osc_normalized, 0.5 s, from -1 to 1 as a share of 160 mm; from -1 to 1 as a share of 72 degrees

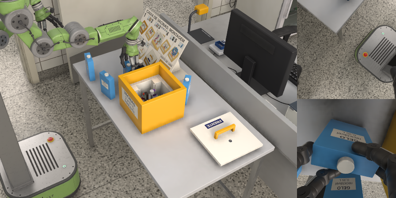R 594 -174 142, -12 1 -99, 13 -99 -3, 46, tips 19 -48 147, 18 15 145, -18 46 147, -18 -15 145. L 318 214 228, 24 -32 -92, -78 -62 1, 126, tips 18 74 147, 18 -74 147, -18 -74 147, -18 74 147. Base. Camera -122 -1559 1355, 38 62 -68, 86 -51 1

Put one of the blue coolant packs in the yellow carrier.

[-0.009, -0.044, 0.609, 0.001, -0.060, 0.001, 0.50, 0.000, 0.000, 0.000, 0.000, 0.007, 0.004, 0.000, 0.000, 0.000, 0.000, -0.006, 0.007, 0.000, 0.000, 0.000, 0.000, 0.000, 0.000, -1.00, 0.000, 0.000, 0.000, 0.000, 0.000, 0.000, 0.000, 0.000, 0.000, 0.000, 0.000, 0.000, 0.000, 0.000, 0.000]
